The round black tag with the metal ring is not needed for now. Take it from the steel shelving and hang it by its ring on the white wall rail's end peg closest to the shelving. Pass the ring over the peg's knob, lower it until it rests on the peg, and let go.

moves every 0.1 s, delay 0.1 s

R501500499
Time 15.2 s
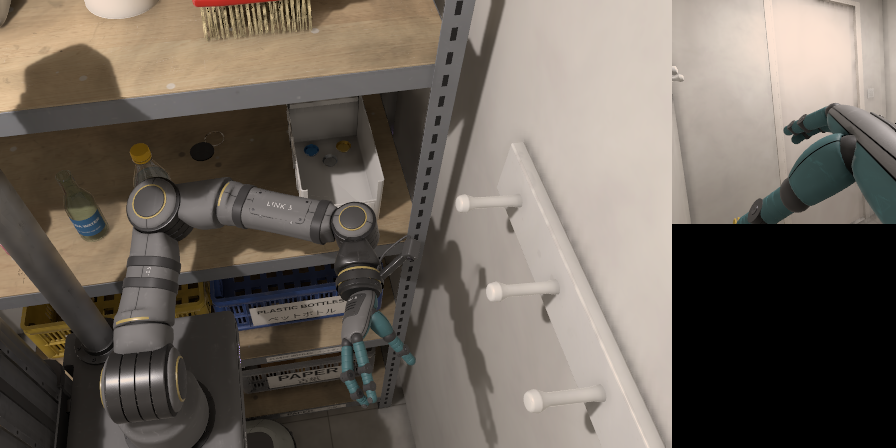C554 R515685323551544426440457433081t513490603i518589604m503590605e430690393

Rm500499500
Ri498500500m500484499
Ri496500500m500463488
Ri496500500m501453468
Ri497500500m502465463
Rm501485473
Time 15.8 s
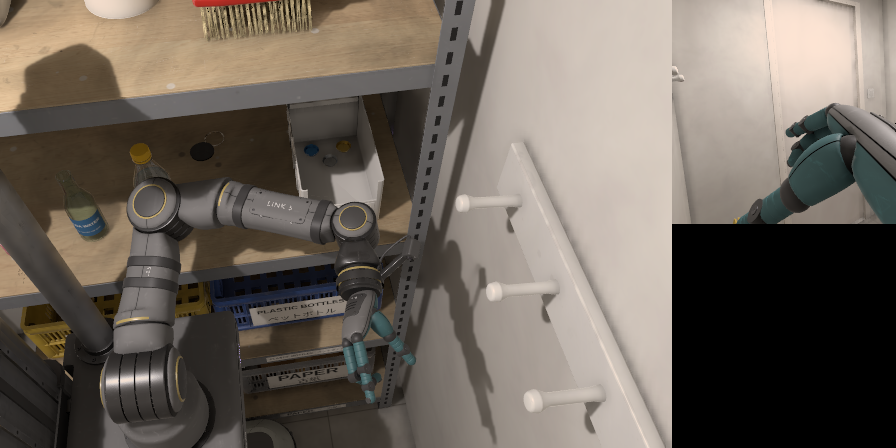C554 R515685323551544426440457433065t513490603i514589604m504544584e430690393

hold
Rm500499495
Rm500500496
R499501501502499503500t500506501i500495501
R498503505504498507500t500509500i500490498
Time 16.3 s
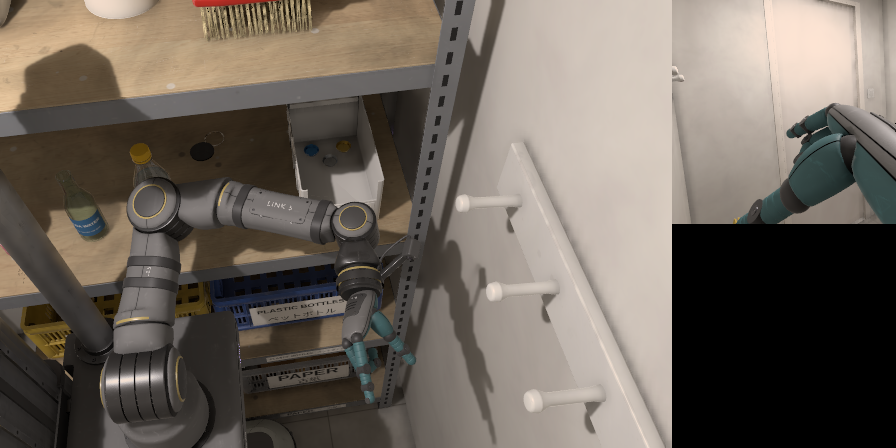C554 R515685323551544426440457433061t513490603i513588604m505537563e430690393

R496506510506496512500t500512495i500488493
R495509514508494516500t500509493i500494495
R494511517510493519500t500504494i500496494
R493511519511492520500t500502497i500499499
R493511520511492521500t500507500i500491498m500500499
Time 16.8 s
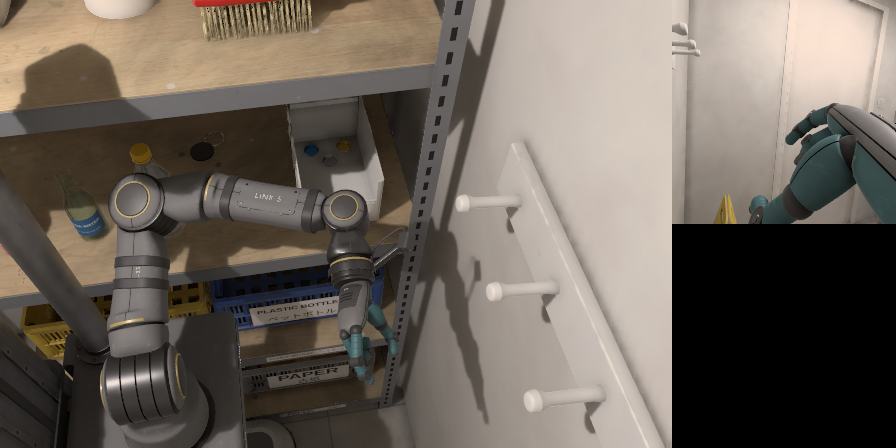C554 R513689329546561435454454424040t513504598i513574598m505537562e425684391

R492511520511492521500t500501497i500500498m501500500
R492512520511492521500t500505499i500496500m500500499
R492512519511491520500t500510498i500492499m500500497
R492512520511491520500t500498499i500502499m500500501
R492512521511490520500
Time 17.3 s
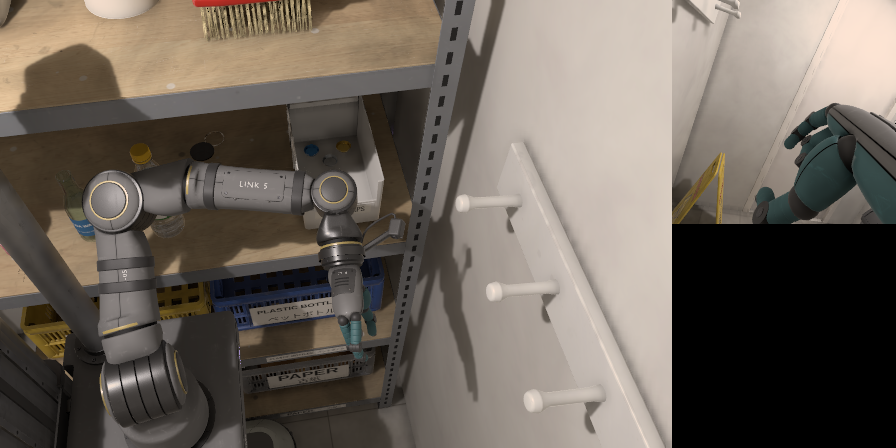C554 R509695339531582452478457413027t513512596i513566597m505537560e420674385

R491512521511491520500
R491512522511490520500
R490513522511490520500
R489513523511489520500
R488513523510489519500
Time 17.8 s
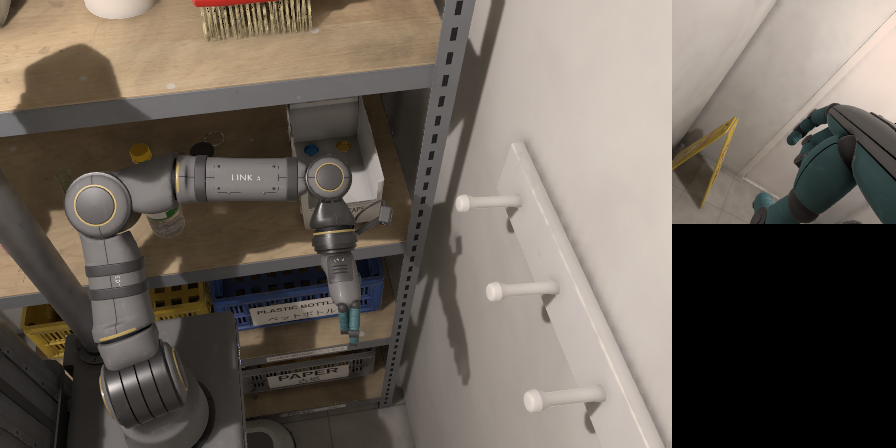C554 R504700349511594469502468405037t513505595i513573596m505537563e418666378

R488513524510488519500e501482482
R487514525510488519500
R486514525510487519500
R484514526510487518500
R483514526510486517500
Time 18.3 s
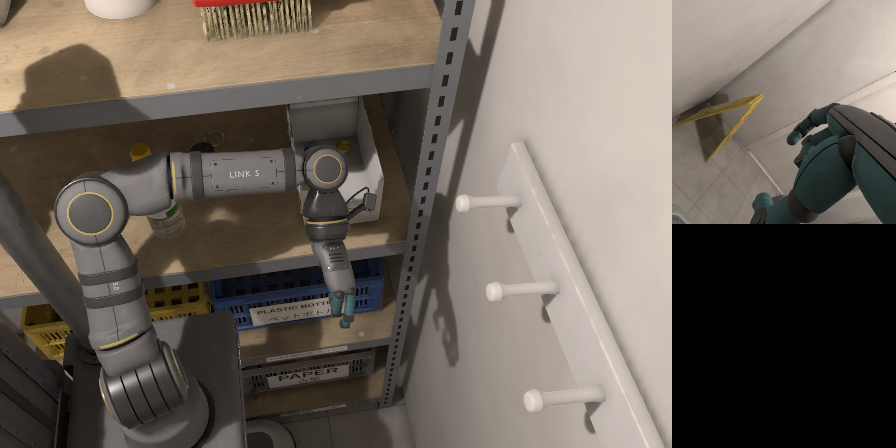C554 R498706360489598482526486404037t513505595i513573596m505537563e418659372

R482513527510485517500
R482514527510484516500
R481513528510483515500
R480513528511483514500
R479512528511482514500
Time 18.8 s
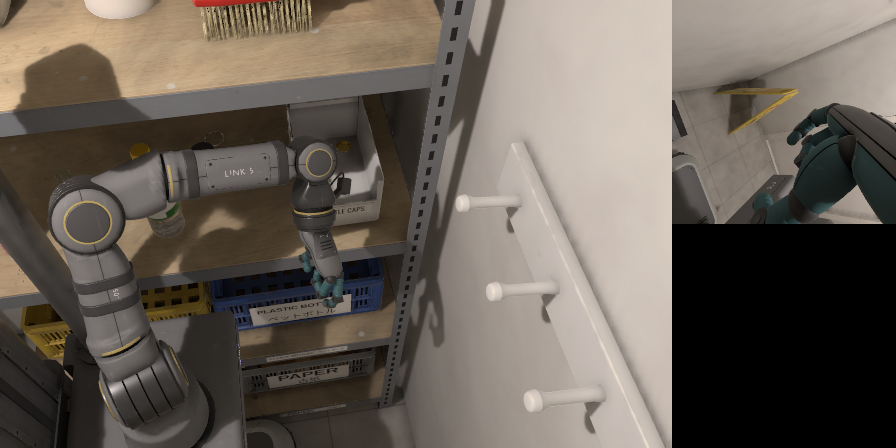C554 R488713374467594492550510414037t513505595i513573596m505537563e418654364

R478512528511482513500
R478512528511481512500
R477511528511481510500
R477510528512481509500
R477509528512481509500
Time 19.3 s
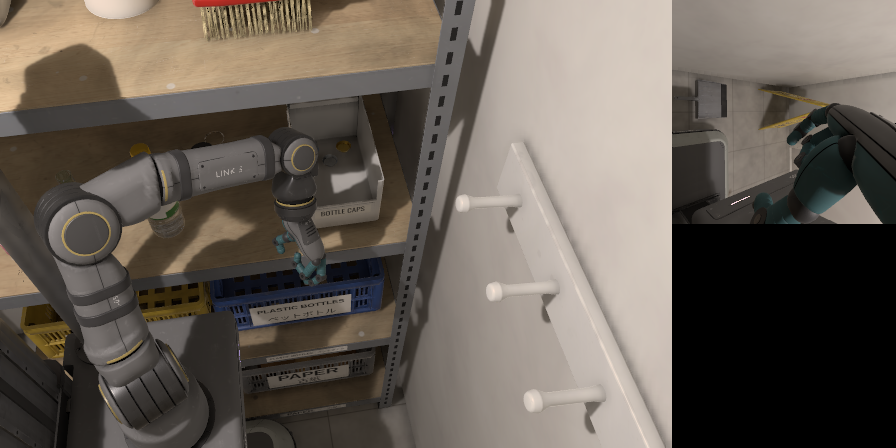C554 R479717385455589495566530431037t513505595i513573596m505537563e419651359

R478508527513480509500
R479508526513480508500
R479507526513481507500
R479506525513481507500
R480505526514481507500
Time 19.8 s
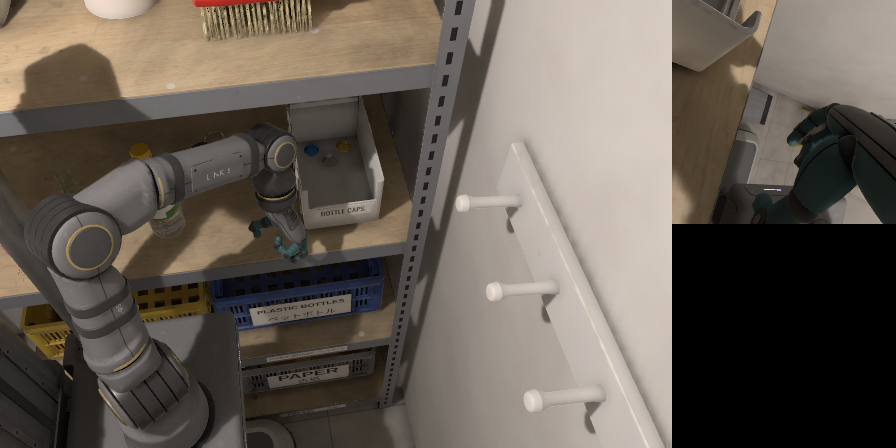C554 R468721398445584496578549463037t513505595i513573596m505537563e421648351

R481504525514481507500
R482503525515481506500
R482503524515481506500
R483502524515481506500
R484501525515481506500
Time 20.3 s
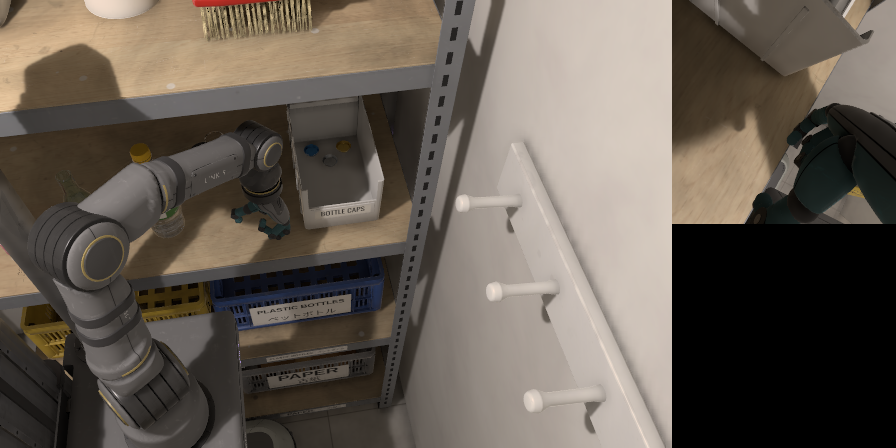C554 R460722408439579497579560493037t513505595i513573596m505537563e424646347

R485500525515482506500
R485500525515482506500
R486499525515482506500
R487499525515481506500
R489498526516482506500
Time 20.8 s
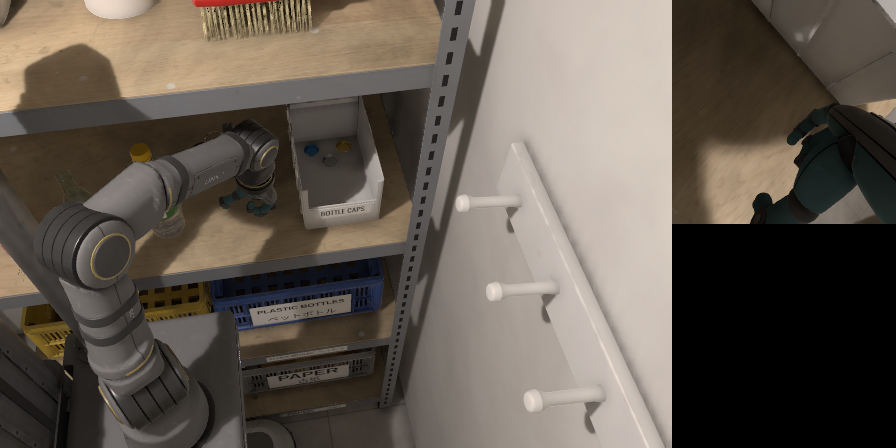C554 R453722420433574495570564531037t513505595i513573596m505537563e426646349

R490498525516482506500
R490497526516482505500
R491496526516482505500
R492495526516481504500
R493494526516481504500
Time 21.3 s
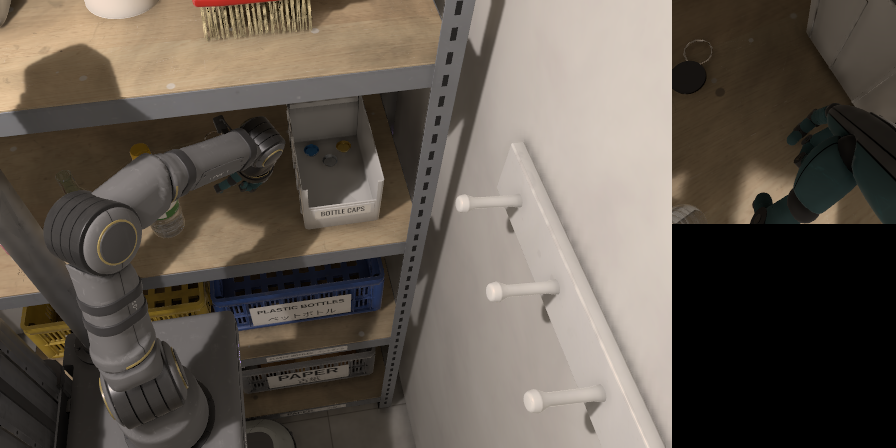C554 R449721430430571493555559559037t513505595i513573596m505537563e426648353

R494494526516481503500
R495494526515482503500
R497494526515481502500e504512522
R498493526515481502500e505513523
R498493525516481501500e506514522
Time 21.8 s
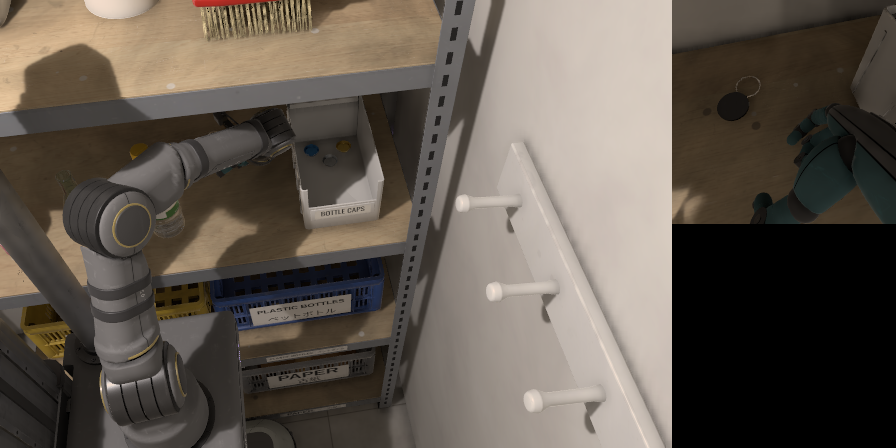C554 R446719442430570489530543585037t513505595i513573596m505537563e428653364

R499492524516481500500
R500492523515481498500
R501492523515481497500
R502493521514481496500
R502494519514481496500
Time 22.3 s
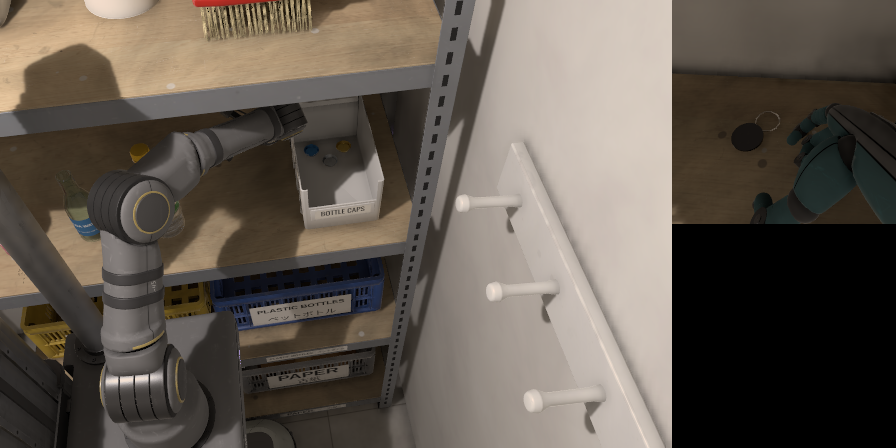C554 R446716452435574485507525597037t513505595i513573596m505537563e431658370

R502495517514480495500
R502495516513480494500
R501496514512480493500
R501497512511480492500
R500498509510481492500
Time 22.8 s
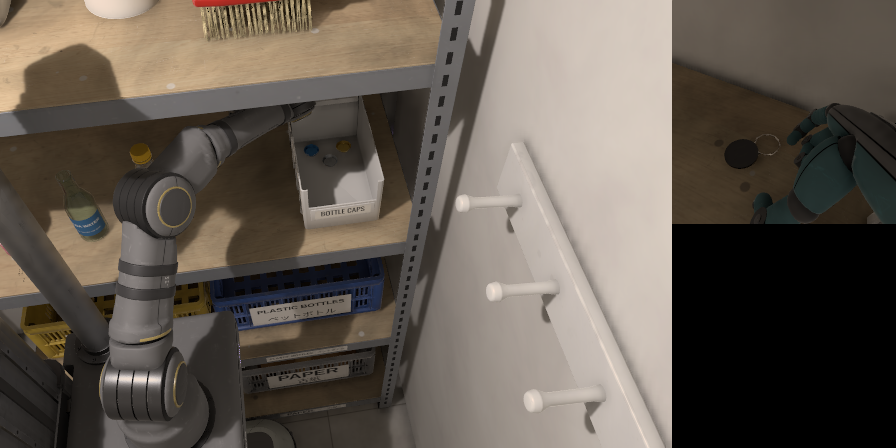C554 R447715459446583482479507598037t513505595i513573596m505537563e436664377

R499499506509481492500
R498500504507484493500
R498500502506487494500
R499500501504491496500
hold
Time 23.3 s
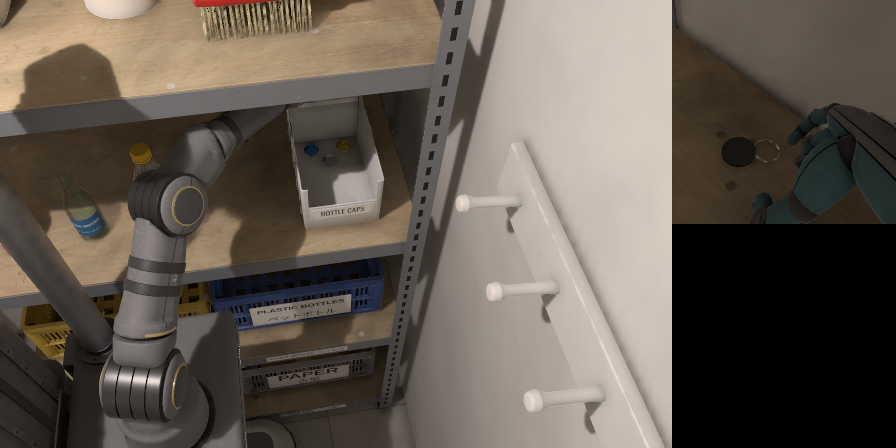C554 R447715462460590481457500590037t513505595i513573596m505537563e439669381

hold
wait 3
R501499498
hold
hold
hold
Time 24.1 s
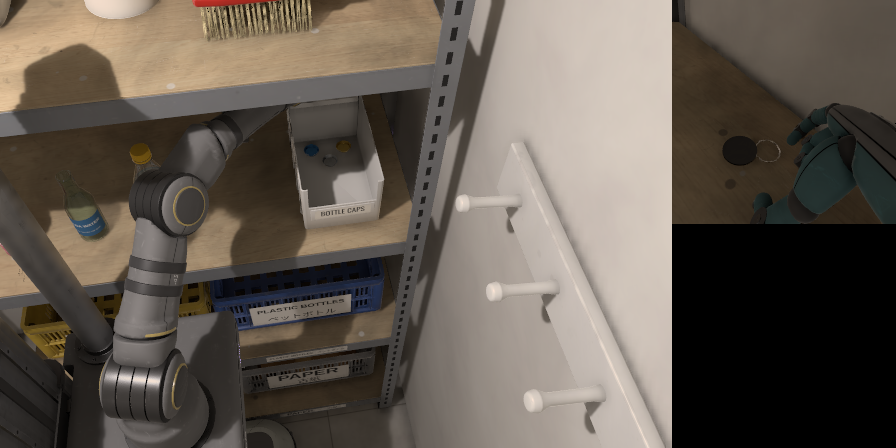C554 R447715462462590481454499589037t513505595i513573596m505537563e439669381

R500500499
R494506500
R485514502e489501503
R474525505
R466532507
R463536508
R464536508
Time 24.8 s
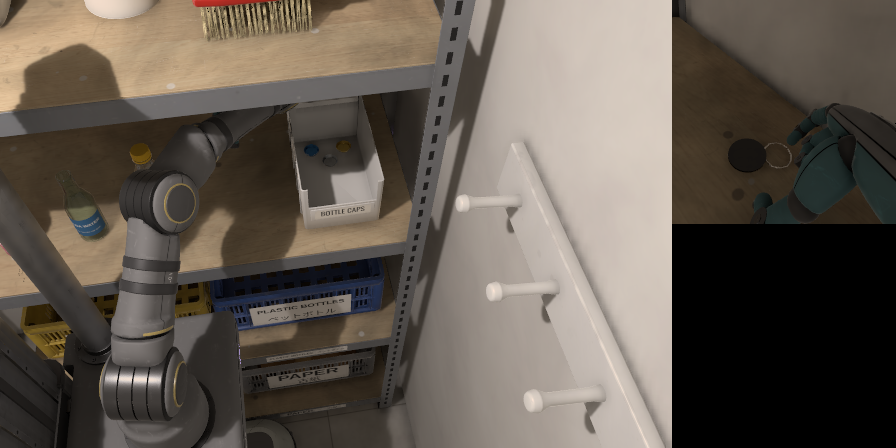C554 R439722463462590481454499589037t513505595i513573596m505537563e435669382

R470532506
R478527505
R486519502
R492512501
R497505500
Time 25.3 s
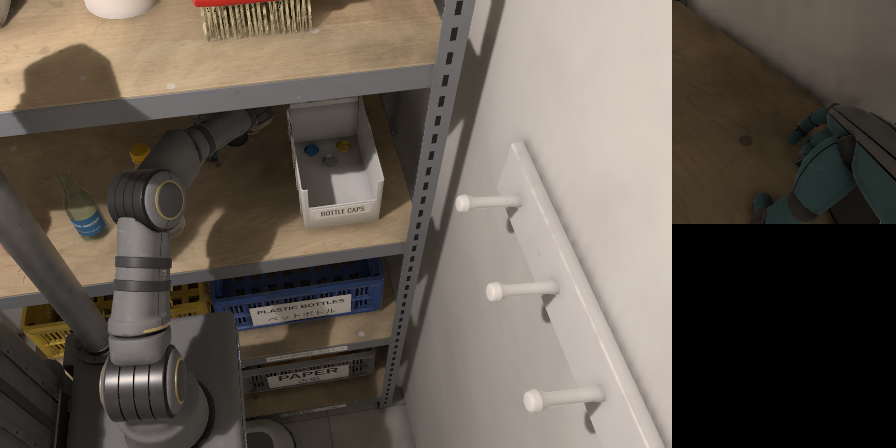C554 R427735466462590481454500589037t513505595i513573596m505537563e430672384

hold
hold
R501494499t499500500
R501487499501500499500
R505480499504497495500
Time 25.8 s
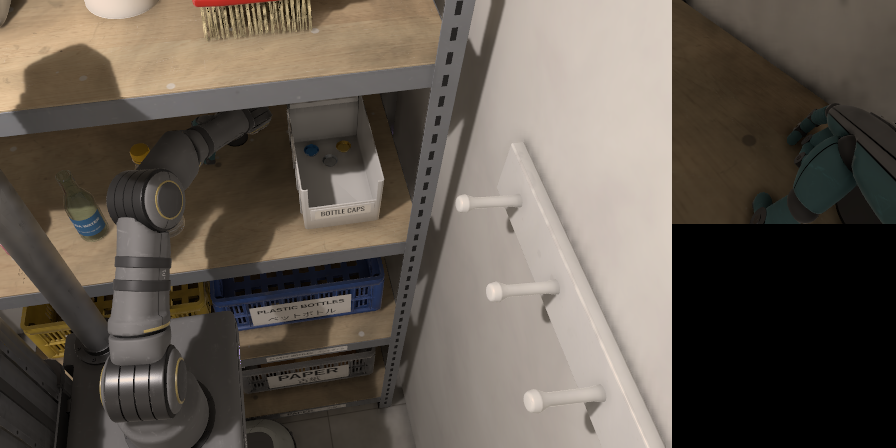C554 R426736466462590481454500589037t513505595i513573596m505537563e430672384

R509477498509494491500e494489492
R512481498512492487500
R512486498513491486500
R513491498513491486500
R513493498514490486500
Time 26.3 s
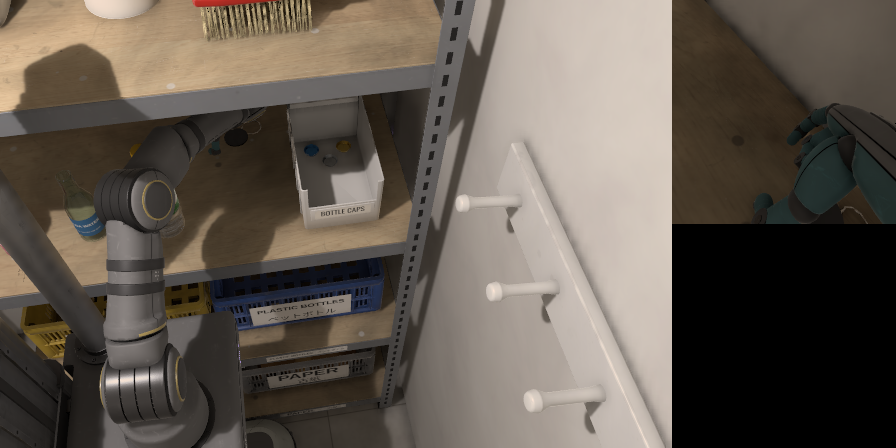C554 R431728466480598492444495583037t512505595i513573596m505537563e428667380

R513494498514490486500
R513494498514490485500
R513494498514491485500
R513494498514491485500
R513495497513491486500
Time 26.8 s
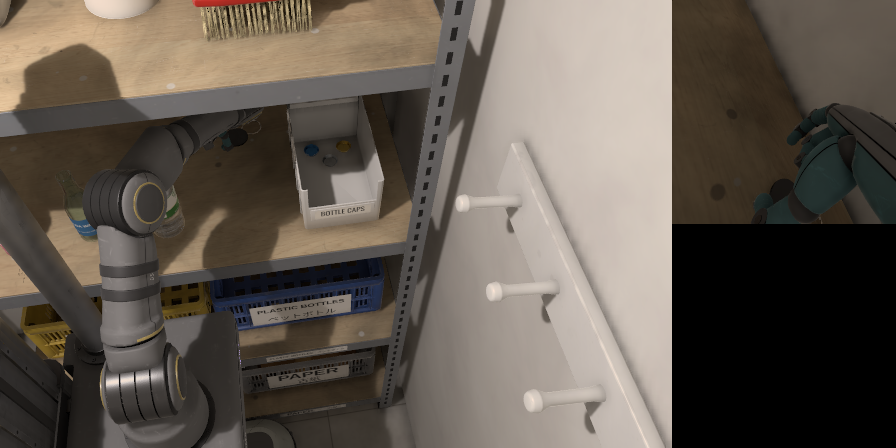C554 R436726467499600509433492574037t512505595i513573596m505537563e427662376

R514495497513490486500
R514495497513490486500
R514495497514491486500
R514495497514491485500
R514495498514491486500
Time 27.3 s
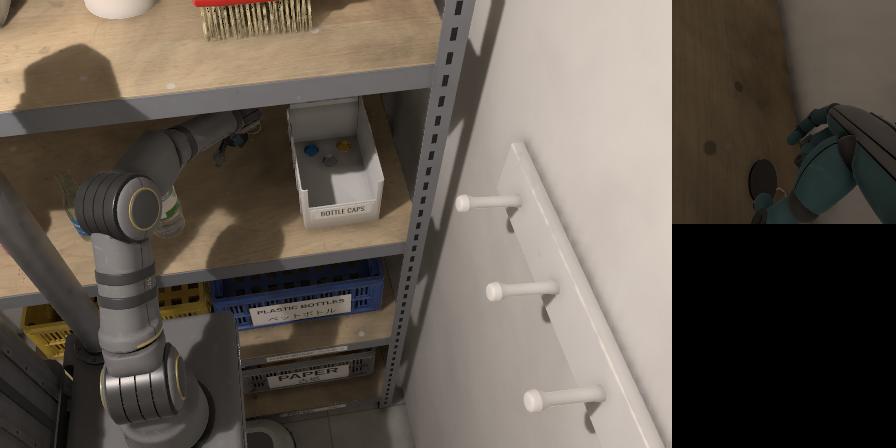C554 R442724466516594529422494562037t512505595i513573596m505537563e427658370

R513495498513491487500e500493491
R511496498511492488500
R509497498509494490500
R507498498506496493500
R505498499504498496500
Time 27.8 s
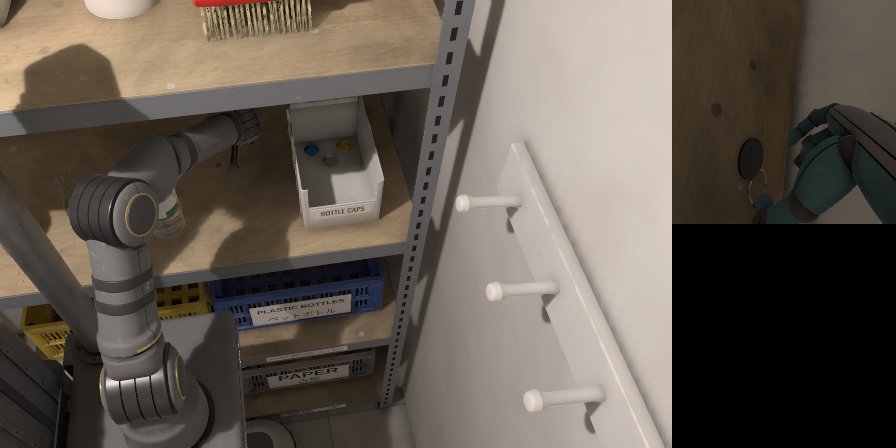C554 R447723466528584547415499552037t512505595i513573596m505537563e428654366

hold
hold
hold
R499507505
R496514512
R494524520
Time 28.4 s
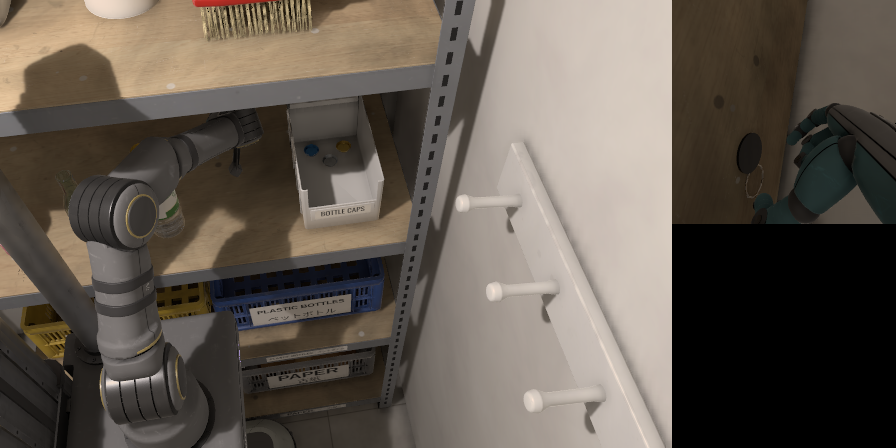C554 R448723467530582549414500551037t512505595i513573596m505537563e428654366

R492528525
R493528522
R495525518
R497517511
R499511506
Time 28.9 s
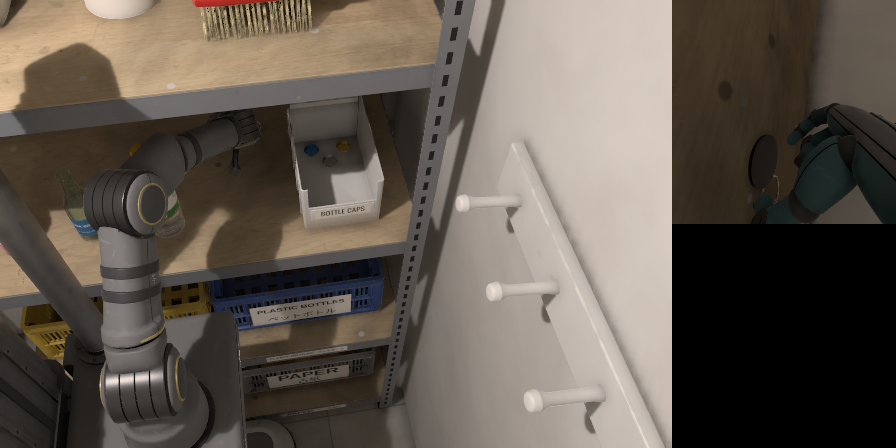C554 R445734476530582549414500551037t512505595i513573596m505537563e428662375

hold
hold
hold
Rt501505496i500495496
R501500500t502511496i501489496
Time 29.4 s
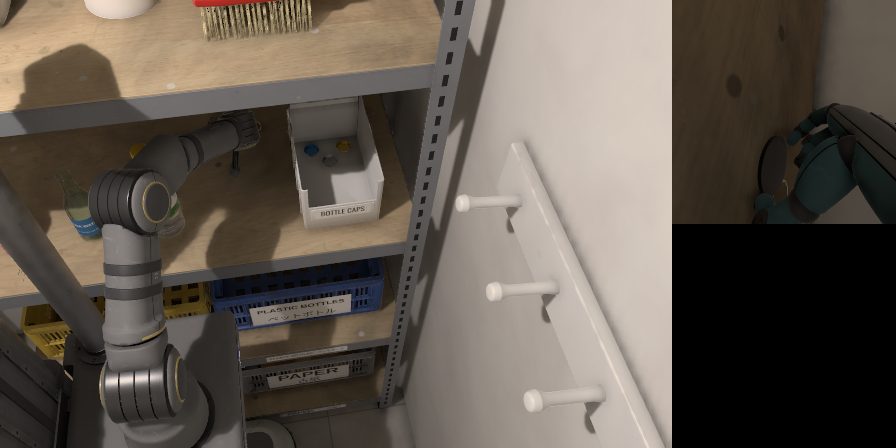C554 R444736478530582549414500551037t512505595i513573595m505537563e428663377

R500499500t502511497i501489497
Rt500502499i500502500
Rt499502499i500499500m500500498
R501499499m500500497
Rt500503499i500496498
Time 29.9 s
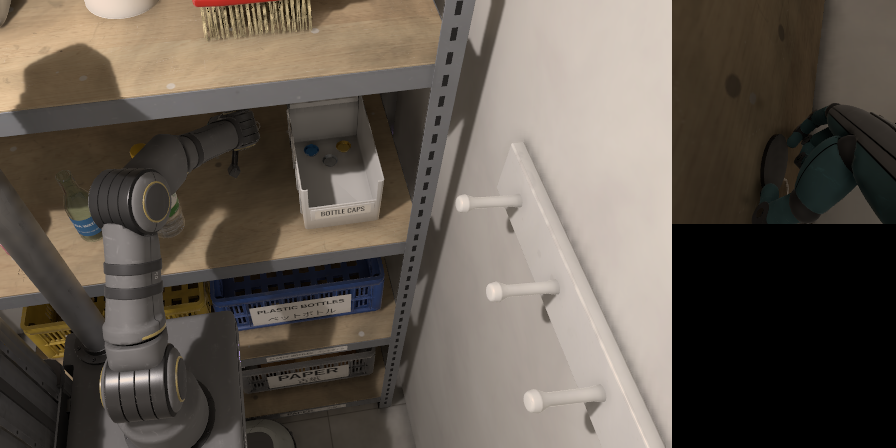C554 R444736478530582549414500551028t513512591i513568593m505537562e428664377

Rm500500497
hold
Rt501505499i501495499m500500497
hold
Rm500500497
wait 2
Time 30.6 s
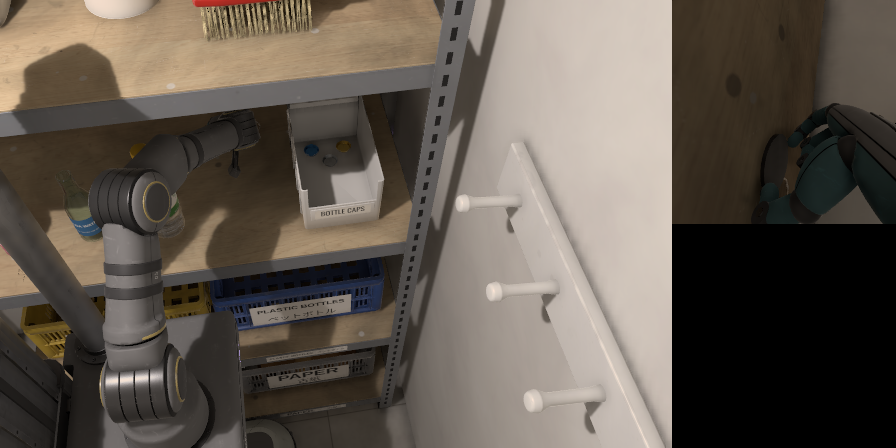C554 R444736478530582549414500551028t514512591i513568592m505537556e428663377

R501491496500500499500
R500481491501500498500
R499468481502500493500
R499461472503500489500
R501456462504500484500
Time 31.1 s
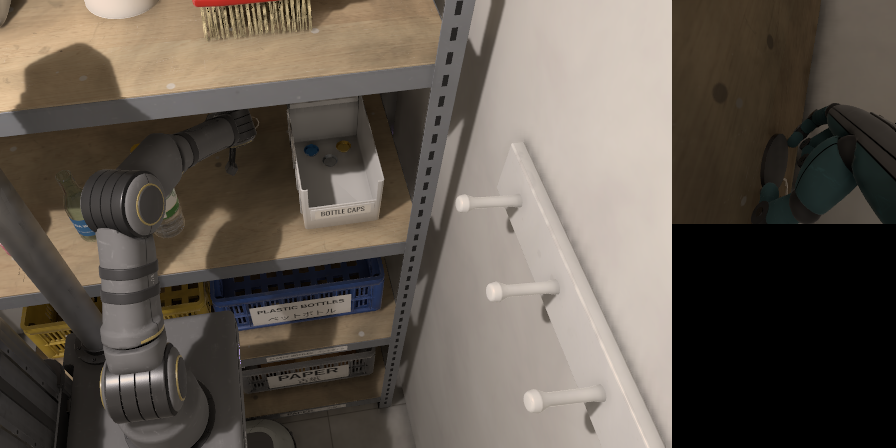C554 R444730474533580550414503551028t514512591i513568592m505537555e427660374

R506455457505501482500
R512455453506502480500
R517457453507502479500
R522459454507503479500
R527462456507503480500
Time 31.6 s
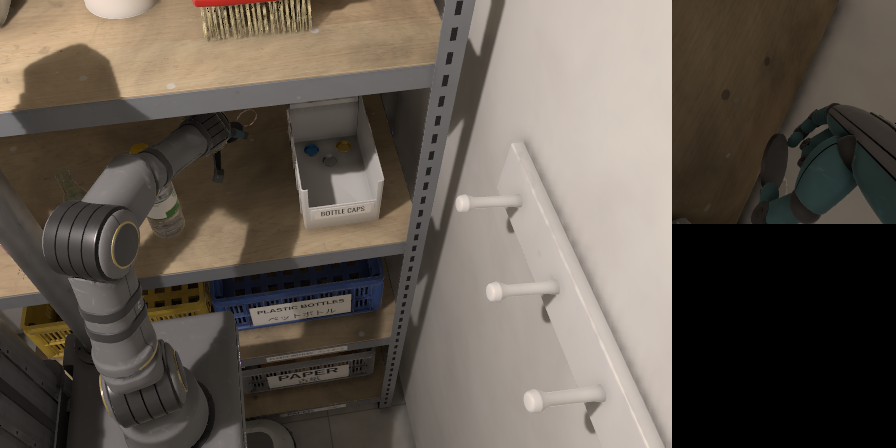C554 R448711457554563556419522554028t514512591i513568592m505537555e427647350

R532463458508503482500
R536464459509503482500
R539464460509503482500
R542466460509504482500
R544468461509504483500
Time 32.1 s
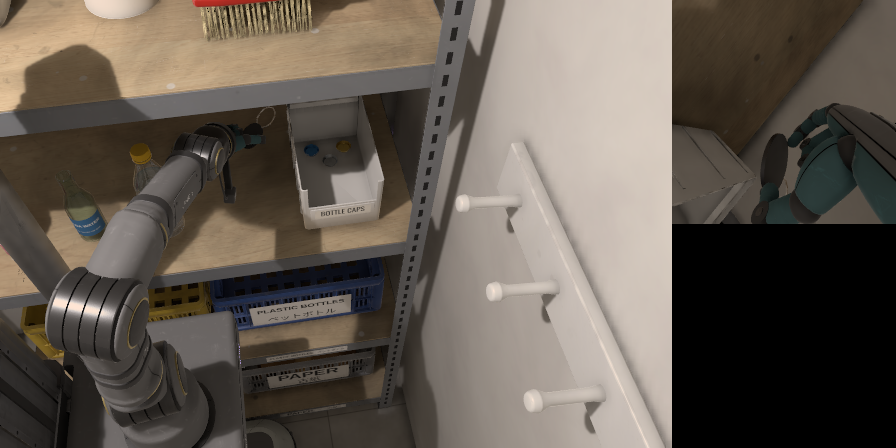C554 R462695439570540559429535561028t514512591i513568592m505537555e435644324

R545470461509504484500
R546471461509505484500
R546472460509505484500
R547474459510505485500t499505499m500500499
R546475459510505485500
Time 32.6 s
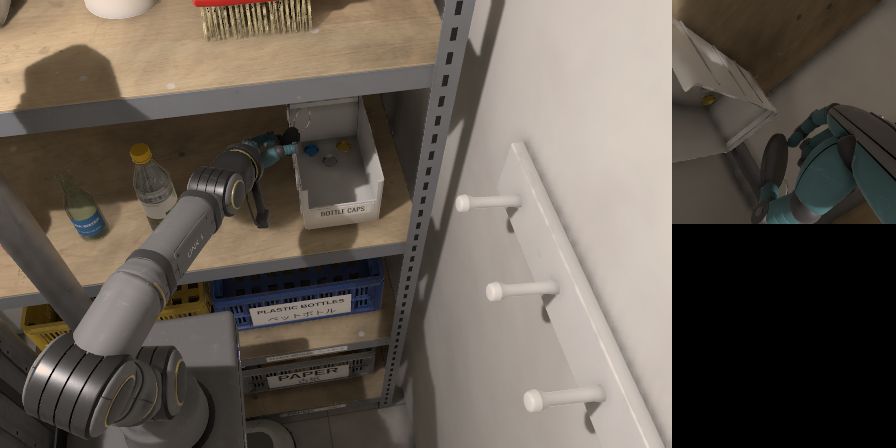C554 R481682423580514558442542570028t514512591i513568592m505537555e434648307

R546477458510506485500
R546478457510506485500
R544480455511507485500
R544480454511507485500
R542482452512507485500
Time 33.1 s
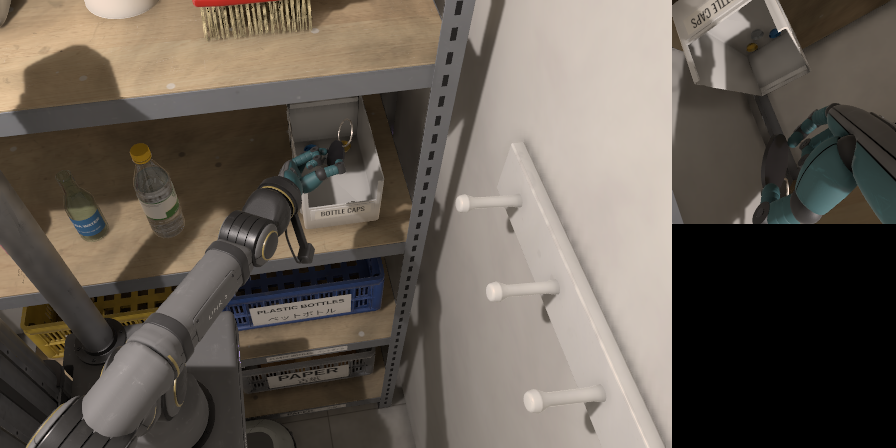C554 R500671404585487552457542580028t513512591i513568592m505537554e434656292

R542482451512507484500
R541484449513507485500
R539485449514507485500e512538470
R536487450514506486500e515544470
R533489453513506486500e517548473
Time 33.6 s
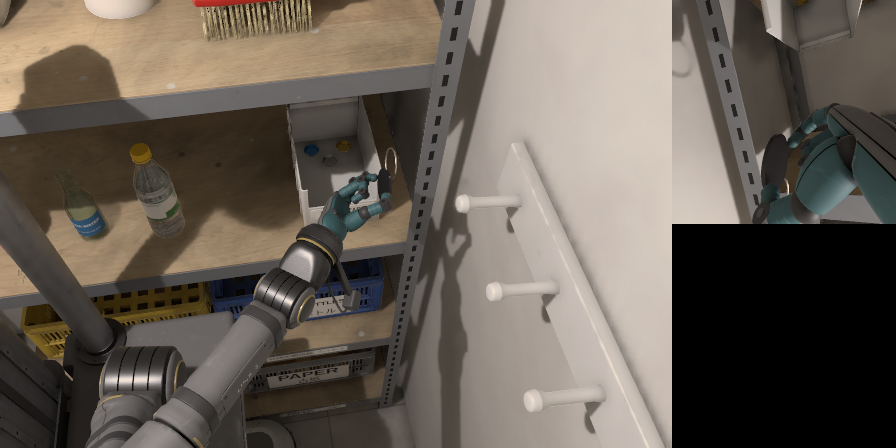C554 R517663383583459539474534591028t513512591i513568592m505537554e437669279

R528491460511505488500e516544479
R521494469509504491500e511535486
R513496481506502495500e506520493
Re502508497
hold
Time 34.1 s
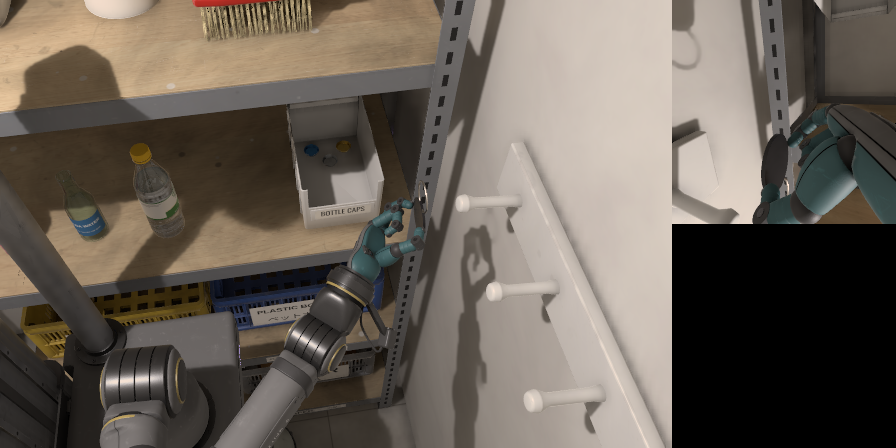C554 R526660368578443527484524596028t513512591i513568592m505537554e443686270

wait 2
R501500500
hold
R503499498
R509496493499499500500e509519496
R514494489498498500500e519536495
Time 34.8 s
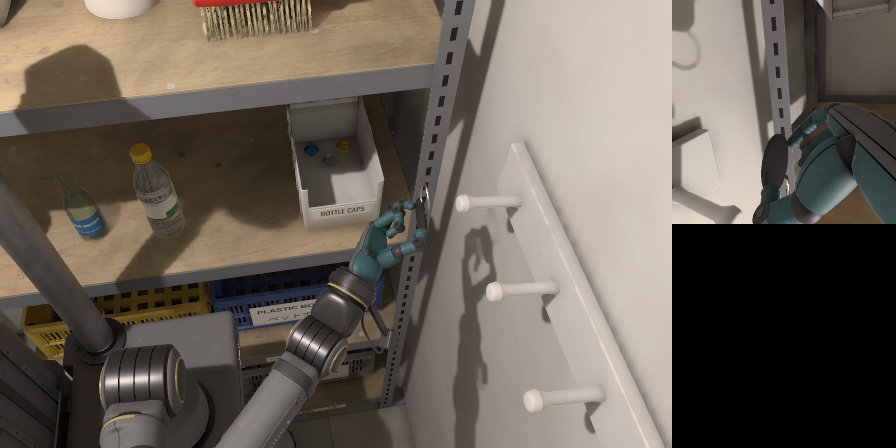C554 R526659368578443527484523596028t513512591i513568592m505537554e444688270

R521493486e516525497
R524494486e501487505
R525496490499500500500e491459511
R523498496
R522501500
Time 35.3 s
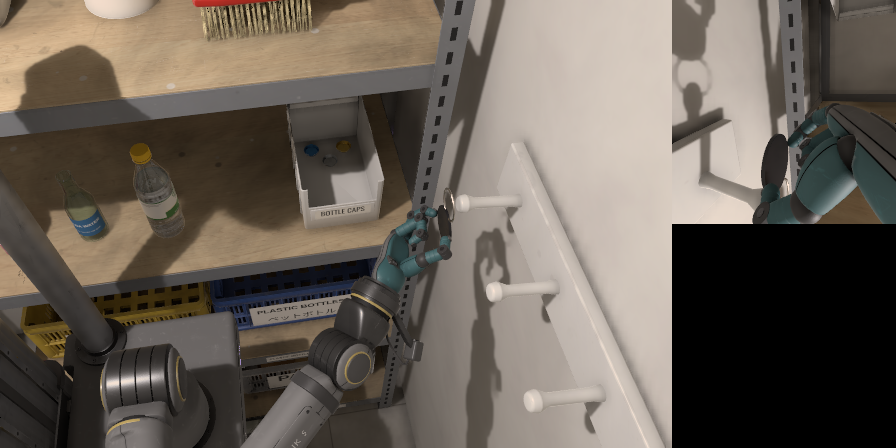C554 R534657363577444529482525595028t513512591i513568592m505537554e446688270

R519504502
R515506502
R511506502
R508506501
R506505501499500501500
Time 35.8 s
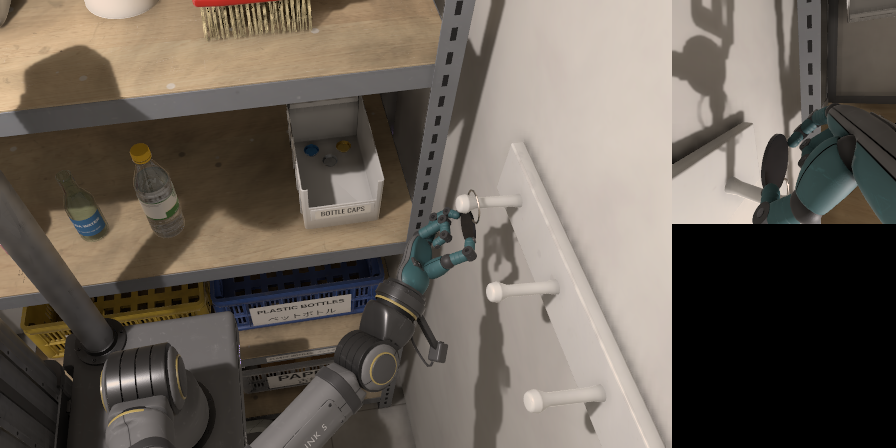C554 R541659364577444530482526595028t513512591i513568592m505537554e450683273

R505504501
R504503501
R503502500500500500500
hold
hold
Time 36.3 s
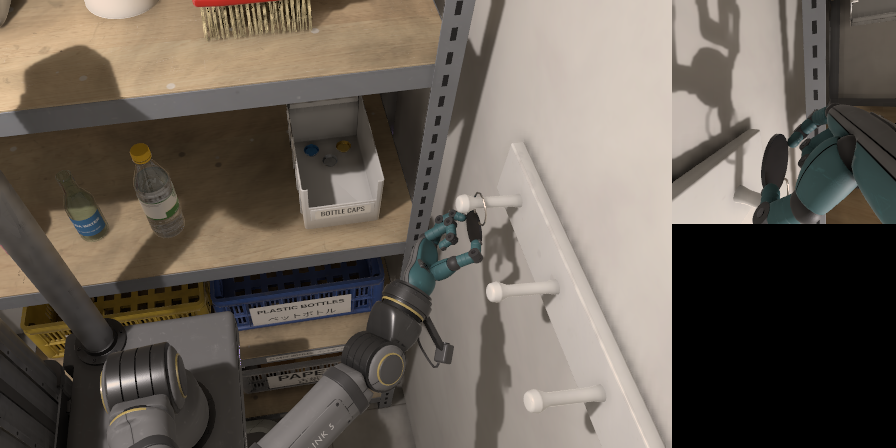C554 R543660364577444530482526595028t512512591i513568592m505537554e451683274

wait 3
R500501501
hold
hold
Rt502505499
hold
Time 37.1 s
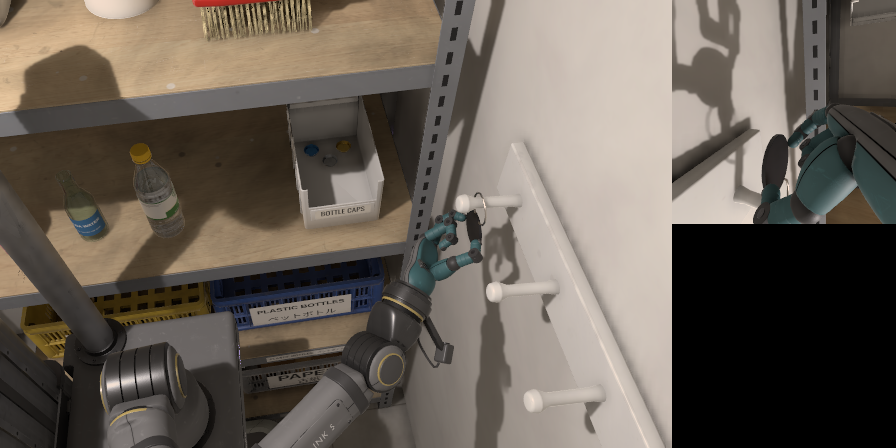C554 R543660364577444530482526595028t512512591i513568592m505537554e451683274

R501501500
Rt501504499i500496499
Rt500501500i500498500
Rt500499500i500501500
Rt500497500i500503500m500500501
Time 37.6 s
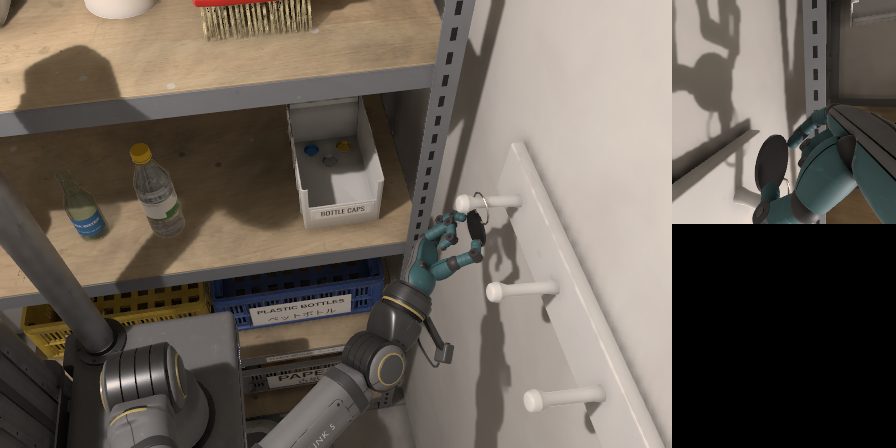C554 R543661364577444530482526595027t513513591i513567592m505537554e451683274

Rt500492505i500508506m500499504
Rt500489509i500507508m500499506
Ri500506507m500500505
Ri500503503m500501504
Rt500499501
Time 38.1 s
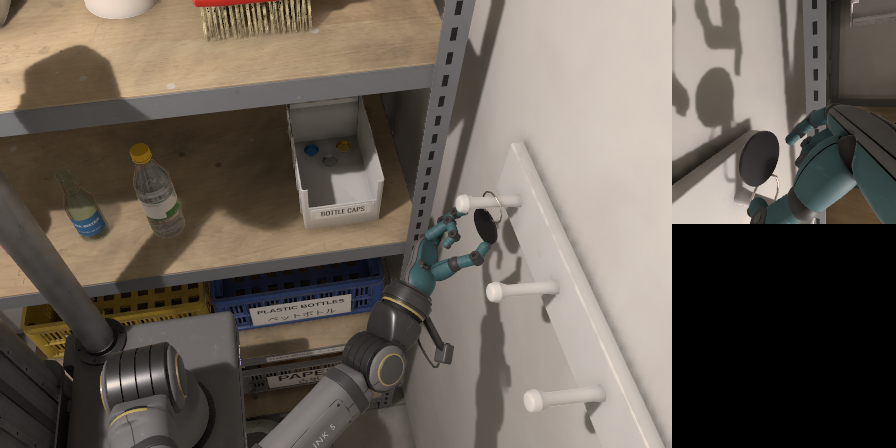C554 R543661364577444530482526595043t513501599i513577600m505536560e451684274

R499500500m500500502
hold
R498500499
R497499499
R491499498e491497498
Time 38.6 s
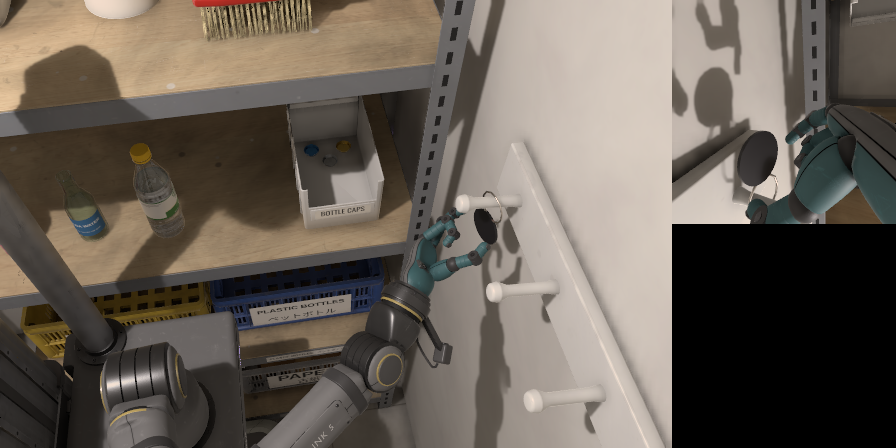C554 R543661364577444530482526595043t513501600i513577600m505536562e451684274

R484500497e482492497
R472500490
R462500481
R455499468
R454499459
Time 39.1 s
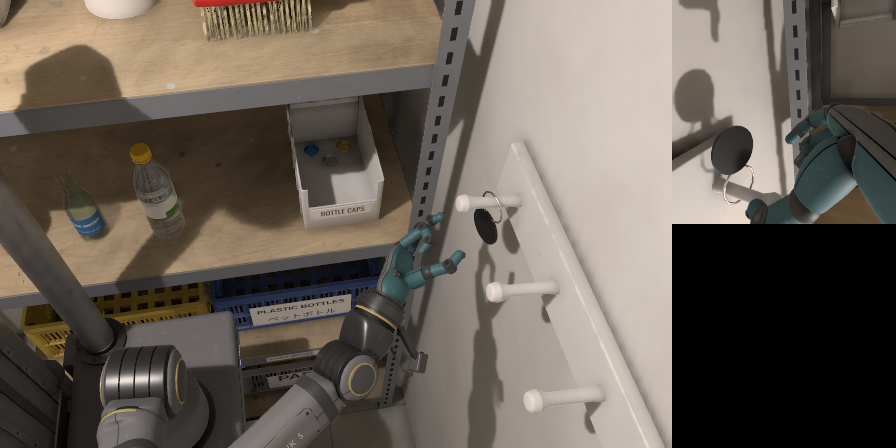C554 R533661360577444530482526595043t513501600i513577600m505536562e442682272

R461500460
R470500468
R483501481
R493500491
R499500497
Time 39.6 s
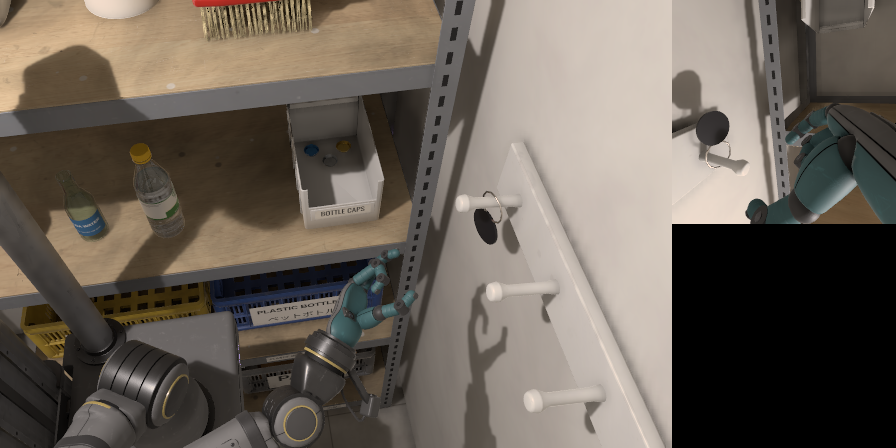C554 R519661346577444530482526595043t513501600i513577600m505536562e416679273

hold
hold
hold
hold
hold
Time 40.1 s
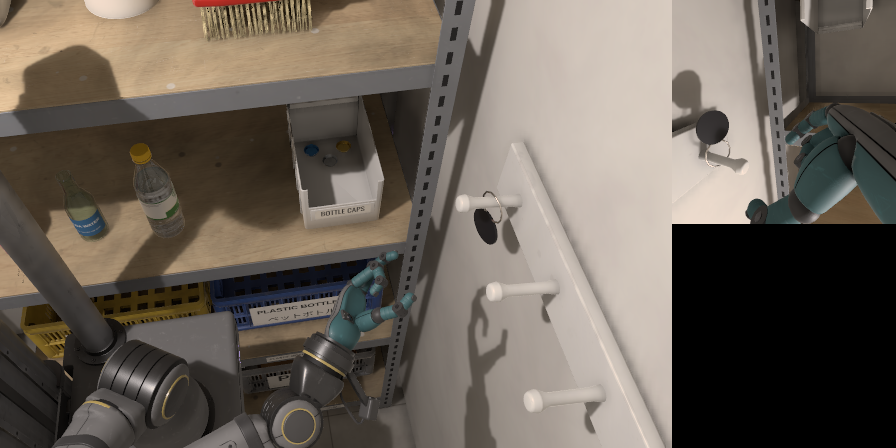C554 R518661346577444530482526595043t513501600i513577600m505536562e415679274

hold
hold
hold
hold
hold
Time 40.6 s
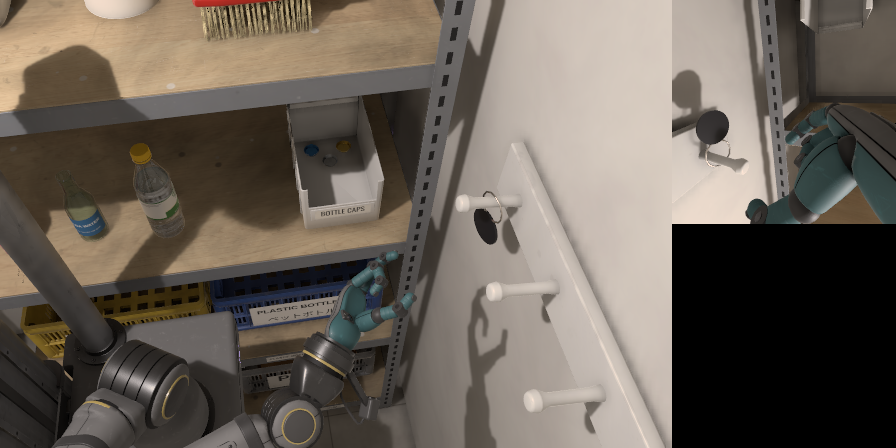C554 R518661346577444530482526595043t513501600i513577600m505536562e415679274

done
